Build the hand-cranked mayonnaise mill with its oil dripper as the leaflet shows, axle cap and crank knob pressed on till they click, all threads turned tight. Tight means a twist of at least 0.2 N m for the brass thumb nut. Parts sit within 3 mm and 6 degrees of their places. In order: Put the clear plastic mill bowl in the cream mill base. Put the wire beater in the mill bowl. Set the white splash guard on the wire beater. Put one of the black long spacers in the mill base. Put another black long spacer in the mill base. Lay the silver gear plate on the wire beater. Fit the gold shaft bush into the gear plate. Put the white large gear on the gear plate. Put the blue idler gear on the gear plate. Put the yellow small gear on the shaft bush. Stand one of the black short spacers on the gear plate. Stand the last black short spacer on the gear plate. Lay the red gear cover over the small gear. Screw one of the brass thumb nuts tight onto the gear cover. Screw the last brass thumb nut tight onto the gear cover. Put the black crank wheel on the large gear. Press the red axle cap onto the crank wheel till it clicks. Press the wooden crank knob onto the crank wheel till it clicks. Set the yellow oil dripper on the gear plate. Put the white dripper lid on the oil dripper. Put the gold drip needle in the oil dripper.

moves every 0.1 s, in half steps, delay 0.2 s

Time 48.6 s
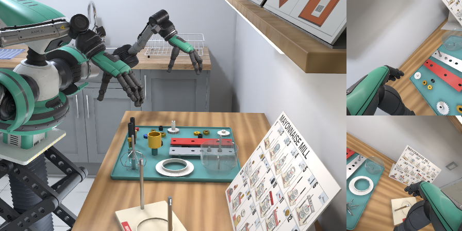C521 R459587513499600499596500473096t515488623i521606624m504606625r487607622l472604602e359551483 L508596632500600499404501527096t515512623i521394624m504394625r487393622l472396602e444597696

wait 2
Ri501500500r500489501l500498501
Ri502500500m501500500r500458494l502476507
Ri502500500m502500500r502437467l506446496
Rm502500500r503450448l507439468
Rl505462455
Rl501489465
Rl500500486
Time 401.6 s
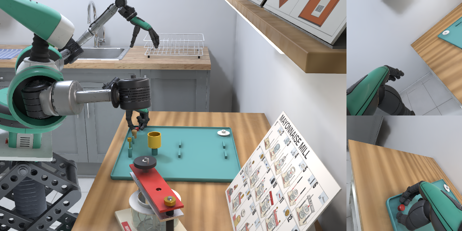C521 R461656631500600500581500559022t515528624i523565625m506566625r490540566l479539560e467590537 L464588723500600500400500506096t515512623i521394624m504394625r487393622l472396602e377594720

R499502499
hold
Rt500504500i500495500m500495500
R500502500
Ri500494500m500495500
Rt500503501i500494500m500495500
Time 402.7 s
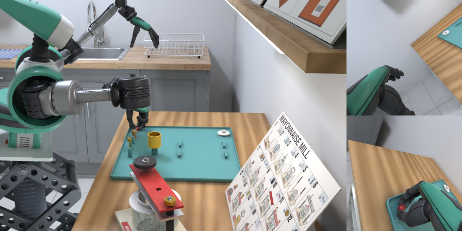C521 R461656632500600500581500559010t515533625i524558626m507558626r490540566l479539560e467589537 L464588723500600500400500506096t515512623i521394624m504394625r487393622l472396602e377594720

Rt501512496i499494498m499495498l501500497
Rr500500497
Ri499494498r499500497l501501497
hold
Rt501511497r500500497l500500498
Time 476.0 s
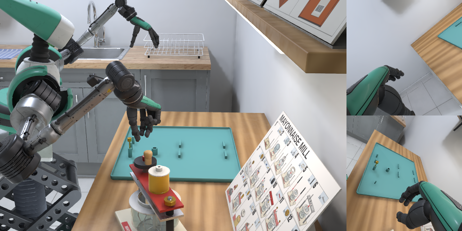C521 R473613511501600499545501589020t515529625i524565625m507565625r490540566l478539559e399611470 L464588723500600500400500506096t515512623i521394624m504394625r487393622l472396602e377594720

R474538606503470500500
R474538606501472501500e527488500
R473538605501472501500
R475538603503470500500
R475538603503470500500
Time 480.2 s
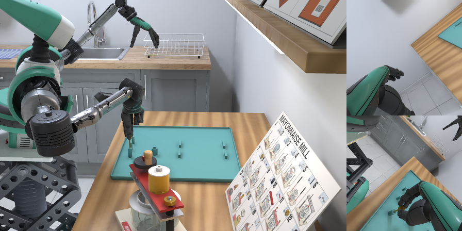C521 R459638570500600500488500599007t515536625i523556625m506558626r490541559l479541553e423596474 L464588723500600500400500506096t515512623i521394624m504394625r487393622l472396602e377594720

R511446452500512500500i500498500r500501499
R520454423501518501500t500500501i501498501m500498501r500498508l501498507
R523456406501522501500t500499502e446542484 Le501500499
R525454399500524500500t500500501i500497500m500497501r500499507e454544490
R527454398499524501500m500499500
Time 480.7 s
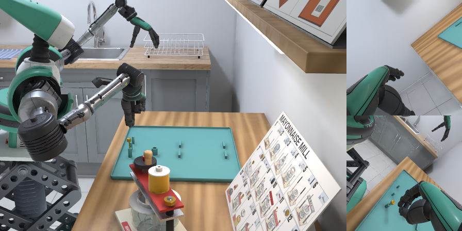C521 R461623559500600501498499600000t515542623i524553625m506553625r490540562l479539556e417598472 L464588723500600500400500506096t515512623i521394624m504394625r487393622l472396602e377594720

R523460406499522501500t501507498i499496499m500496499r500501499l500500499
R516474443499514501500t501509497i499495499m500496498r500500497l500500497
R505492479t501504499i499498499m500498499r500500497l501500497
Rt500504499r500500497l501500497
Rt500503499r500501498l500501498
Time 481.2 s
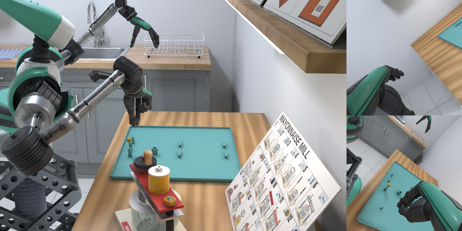C521 R466614539500600502514498599000t515543624i524550626m506551625r490540564l479539557e407606470 L464588723500600500400500506096t515512623i521394624m504394625r487393622l472396602e378595720

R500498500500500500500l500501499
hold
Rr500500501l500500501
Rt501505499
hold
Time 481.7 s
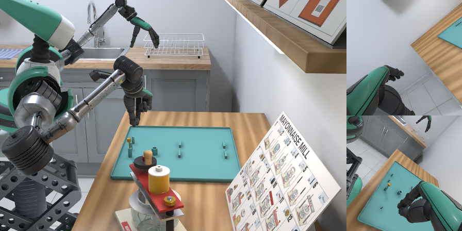C521 R466614539500600501514499599000t514541625i523548625m506551625r490541561l479540555e407606470 L464588723500600500400500506096t515512623i521394624m504394625r487393622l472396602e378595720

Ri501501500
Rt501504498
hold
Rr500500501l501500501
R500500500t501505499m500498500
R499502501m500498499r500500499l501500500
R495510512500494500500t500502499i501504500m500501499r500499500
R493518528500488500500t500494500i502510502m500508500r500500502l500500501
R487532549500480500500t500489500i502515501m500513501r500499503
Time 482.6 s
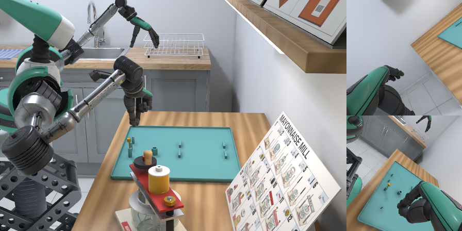C521 R466614539500600501514499599000t514541625i523548625m506550625r490541563l479540557e407606470 L464588723500600500400500506096t515512623i521394624m504394625r487393622l472396602e378595720

R484544566500474500500t500489500i501515501m500512501r500500502l500499502
R479554578500468500500i499509499r500500502l500500502
R476556584500466500500i499505499
R476554581500466500500t501500500l500500501
R479548573501470499500t501500500
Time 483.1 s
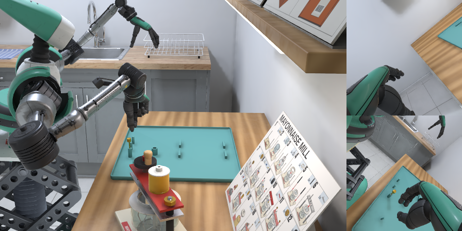C521 R463621550499600501499499600017t514530624i525562626m506563626r490540565l479539558e413602471 L464588723500600500400500506096t515512623i521394624m504394625r487393622l472396602e378595720

R484538554501478499500
R488526538501484499500
R493512519
R498504507
hold
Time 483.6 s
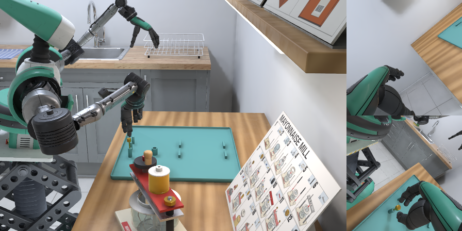C521 R458634568500600500473500596020t515529624i524565625m506565626r490540566l479539560e425595475 L464588723500600500400500506096t515512623i521394624m504394625r487393622l472396602e378595720

R500500500500500500500
hold
R500500500
R500510500
R501524499
R501530499
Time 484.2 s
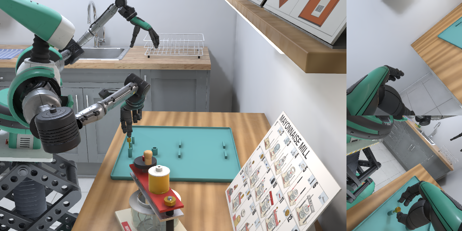C521 R458635569500600500471500596020t515529624i524565625m506565626r490540566l479539560e426594476 L464588723500600500400500506096t515512623i521394624m504394625r487393622l472396602e378595720

R500526500
R500516500
hold
hold
hold
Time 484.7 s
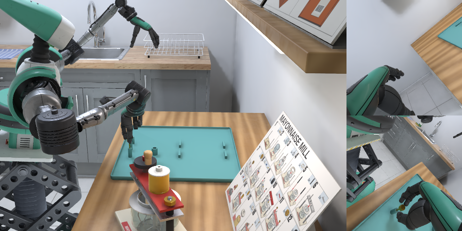C521 R458641569500600500471500596020t515529624i524565625m506565626r490540566l479539560e425595476 L464588723500600500400500506096t515512623i521394624m504394625r487393622l472396602e378595720

Rt500504500i500495500m500494500
hold
Rt500504500i500494500m500494500
Rt500504500i500494500m500499499
Rt500504500i500494500m500500499
Rt500504500i500494500
Rt500502499i499498499m500497499
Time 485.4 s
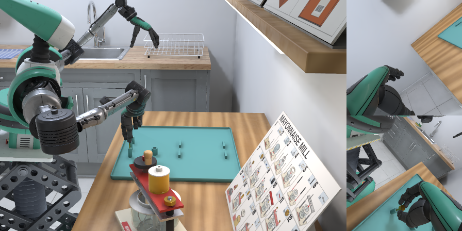C521 R458641569500600500472500596010t515534624i524558626m506560626r490540566l479539560e425595476 L464588723500600500400500506096t515512623i521394624m504394625r487393622l472396602e378595720

Rt501505498i499497498m500494498r500500498l500500499
Rt501507497r500500497l501500497
hold
Rr500500497l501500497
Rr500500497
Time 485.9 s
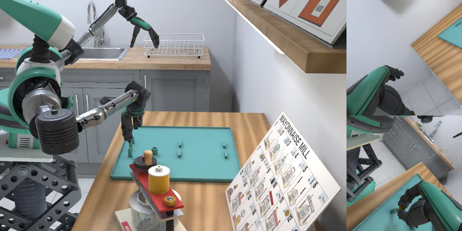C521 R458641569500600500472500596007t515535624i524555625m507559625r490540565l479539558e425595476 L464588723500600500400500506096t515512623i521394624m504394625r487393622l472396602e378595720

Rt501507498r500500497l500500498
Ri499497499r500500497l500500498
Rl500501498
R500494500t501508498r500501497l500501498
R500484500l500501498
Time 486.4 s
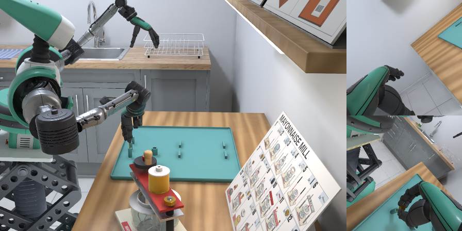C521 R458641569500600500472500596007t515536624i524555625m507559625r490540560l479539555e425595476 L464588723500600500400500506096t515512623i521394624m504394625r487393622l472396602e378595720

R500474500m499495498l500501498
R499470499r499501498
R499468501t501509497l500501499
R499468501i499496499r500501499
R500470500t500509497m500494498r500502499
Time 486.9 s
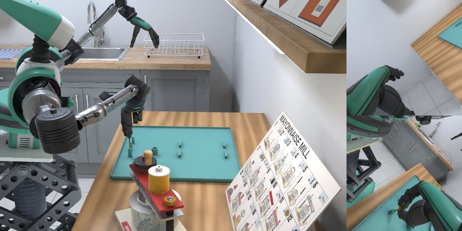C521 R458636569500600500472500596006t515536624i524555625m506559625r490541557l478541551e426595476 L464588723500600500400500506096t515512623i521394624m504394625r487393622l472396602e378595720

R500472500
R500478500
R500486500t500509497i499496498
hold
hold
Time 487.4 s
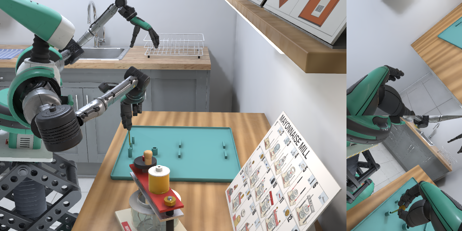C521 R458629569500600500472500596006t515536624i524555625m506559626r490543556l478542551e426593476 L464588723500600500400500506096t515512623i521394624m504394625r487393622l472396602e378595720

hold
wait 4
Re501506499
hold
hold
hold
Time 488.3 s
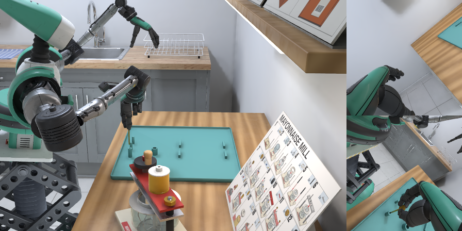C521 R458629569500600500472500596006t515536624i524555625m506559626r490543556l478542551e426594476 L464588723500600500400500506096t515512623i521394624m504394625r487393622l472396602e378595720

hold
Rm500493497e500500500
Re500500500
Re500500500
Re500500500
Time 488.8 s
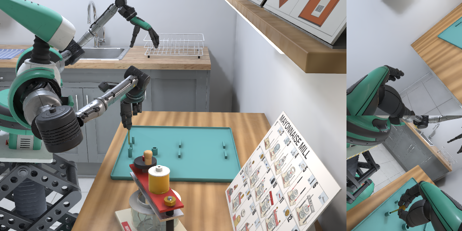C521 R458629569500600500472500596006t515536624i524555625m506559626r490543556l478542551e427594476 L464588723500600500400500506096t515512623i521394624m504394625r487393622l472396602e378595720

Re500500500
Re500500500
Re500500500
R499486499e500498500
R500468494
R507456472499508499500e482500492
R514456444500516500500e461508484
R520458418500524500500e445518477 L499498499
R524462404500526500500
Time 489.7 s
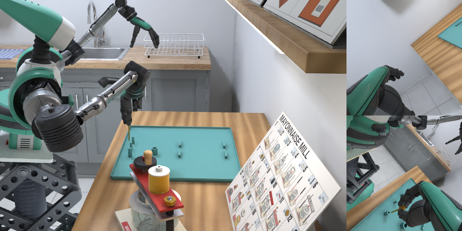C521 R459624567500600500473500596006t515536624i524554625m506559626r490543556l478542551e426594476 L464588723500600500400500506096t515512623i521394624m504394625r487393622l472396602e378595720

R525462399499528501500e405432481 Le501500501
R527460398499530501500e403408488
R532450386496534501500
R537430359493540498500
R538424345490542498500
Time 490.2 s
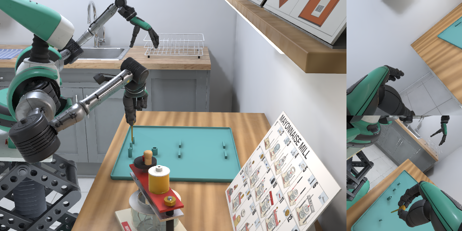C521 R463617548499600503492497600006t515536624i524554625m506559626r490543556l478542551e411597471 L464588723500600500400500506096t515512623i521394624m504394625r487393622l472396602e377594720

R535428353490538498500
R529446383494532500500
R528462400499528501500
R530462398499530501500t499509497i499497499m500492496
R527460398499528501500
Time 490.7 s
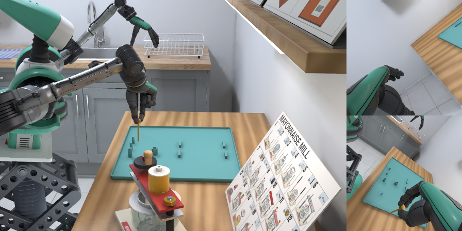C521 R470604520500600501519500598006t515536624i524554625m506559626r490543556l478542551e395582470 L464587723500600500400500506096t515512623i521394624m504394625r487393622l472396602e377594720

R524460398499528499500
R524460398499528499500
R527462398499530501500e520486504
R528462400499530501500e529482506
R528472397499530501500e532486506
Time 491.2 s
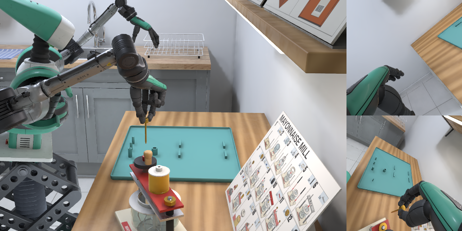C521 R477592491500600501546500589006t515536624i523555625m506559625r490543556l478542551e396581471 L464588723500600500400500506096t515512623i521394624m504394625r487393622l472396602e377594720

R527484395499530501500e539494505
R525494399499528501500e539494505
R525500408497526500500e541494506
R518502427497520500500e531492507
R514504450497514500500e522492507
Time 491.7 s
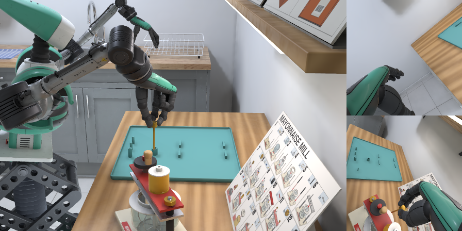C521 R484586465499600501567500574006t515536624i523554625m506559625r490543556l478542551e404577472 L464588723500600500400500506096t515512623i521394624m504394625r487393622l472396602e377594720

R509502474499508499500e511492503
R503502489500504500500
hold
hold
R500508500
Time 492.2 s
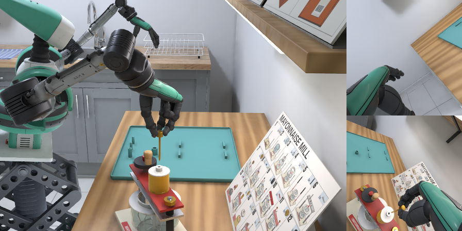C521 R487586454499600501575500566006t515536624i523554625m506559625r490543556l478542551e409576474 L464588723500600500400500506096t515512623i521394624m504394625r487393622l472396602e377594720

R501514501
R501518501501500501500
R499516501
R499510501
hold
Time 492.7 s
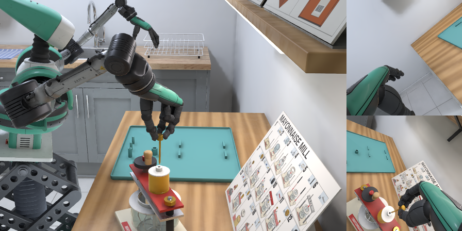C521 R487589454498600501575500566006t515536624i523554625m506559625r490543556l478542551e409577473 L464588723500600500400500506096t515512623i521394624m504394625r487393622l472396602e377594720

R500500500
hold
hold
R500504500
R499506499
R497508500i500498499
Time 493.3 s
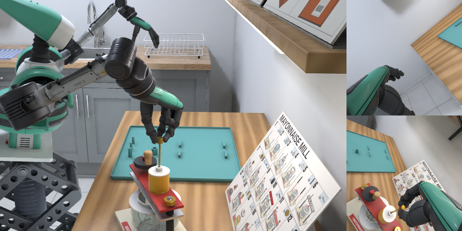C521 R487590454498600501575501566006t515536624i523554625m506559625r490543556l478542551e409578473 L464588723500600500400500506096t515512623i521394624m504394625r487393622l472396602e377594720

R497508500
R500506500
hold
Rt499506498i499500500m500494497
hold
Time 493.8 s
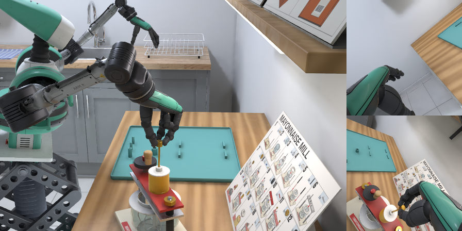C521 R487592454498600501575501566006t515536624i524554625m506559625r490543556l478542551e407579472 L464588723500600500400500506096t515512623i521394624m504394625r487393622l472396602e377594720

hold
R499510501t500506498i500499500
R499522501
R499528499
R499528499
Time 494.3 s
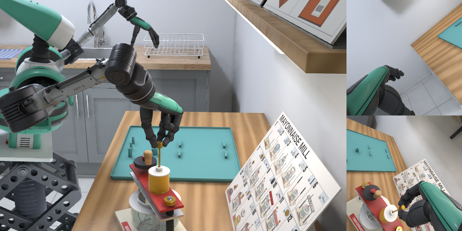C521 R487594454498600501575501566007t515535624i524555625m507559625r490543556l478542551e407579472 L464588723500600500400500506096t515512623i521394624m504394625r487393622l472396602e377594720

R500528500
R500530500
R499528501
R499526499
R500522500
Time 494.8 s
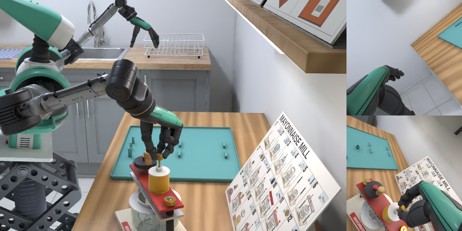C521 R487600454498600501575501566007t515535624i524555625m507559625r490543556l478542551e404581471 L464588723500600500400500506096t515512623i521394624m504394625r487393622l472396602e377594720

R500518500
R499510501
hold
R500502500t500508498
Rt500509498i500498500
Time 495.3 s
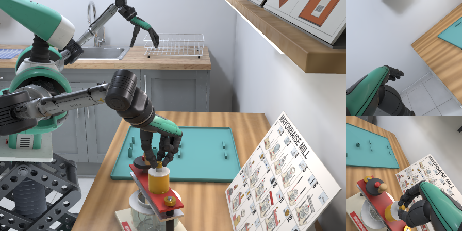C521 R487605454498600501575500566007t515535624i524555625m507559625r490543556l478542551e401582471 L464588723500600500400500506096t515512623i521394624m504394625r487393622l472396602e377594720

Rt500507498m499495498
Rt500502499i500499499m500498499
Rt500499500i500501500m500501500
Rt500498500i500502500
Rt500498500i500503500m500502500
Rt500498500i500503500m500503500
Rt500496500i500504500m500504500
Rt500497500i500506500r500499502l500499501
Rr500496503l500499503
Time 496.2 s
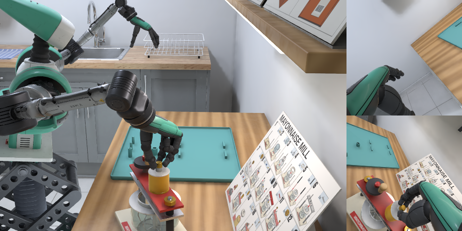C521 R487606454498600501575501566011t515533624i524557625m506561625r490543556l478542551e401582471 L464588723500600500400500506096t515512623i521394624m504394625r487393622l472396602e377594720

Rr500499505l500499503
Rr500499503l501498505
Ri500501500r500501505l500500503
Rl500501503
Rr500501503l500500502
